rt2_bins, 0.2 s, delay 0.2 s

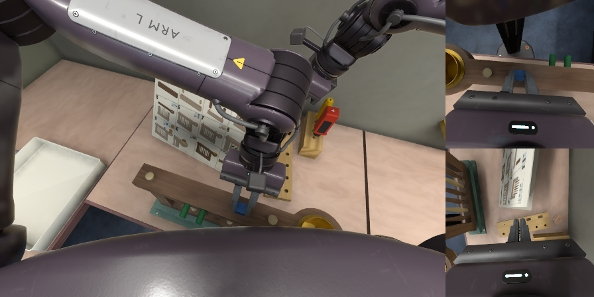R 478 -195 317, 12 32 -94, 93 -37 0, 2. L 224 -50 275, -44 18 -88, 37 93 0, 21. Base. Camera 124 -5 685, 51 -2 -86, -4 -100 0

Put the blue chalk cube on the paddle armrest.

0 128 128 128 128 128 128 158 128 128 128 128 128 128 172 128 128 128
